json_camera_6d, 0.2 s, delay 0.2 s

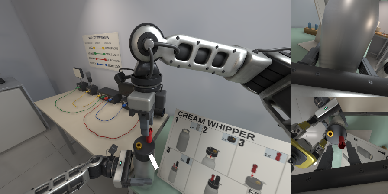R 6 85 283, 2 89 46, 32 -45 84, 33. L 12 273 376, 100 0 -3, -3 47 -88, 78. Base. Camera 498, 0 -88 -47
{"right": {"position": [0.006, 0.085, 0.283], "rotation": [-0.948, -0.127, 0.292, 0.317, -0.447, 0.836], "gripper": 0.033}, "left": {"position": [0.012, 0.273, 0.376], "rotation": [-0.011, -0.881, -0.472, -0.029, 0.472, -0.881], "gripper": 0.078}, "base": [0.000, 0.000, 0.000]}

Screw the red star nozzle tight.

{"right": {"position": [0.011, 0.111, 0.302], "rotation": [-0.983, -0.090, 0.163, 0.186, -0.459, 0.869], "gripper": 0.033}, "left": {"position": [0.012, 0.273, 0.376], "rotation": [-0.008, -0.883, -0.470, -0.029, 0.470, -0.882], "gripper": 0.068}, "base": [0.000, 0.000, 0.000]}
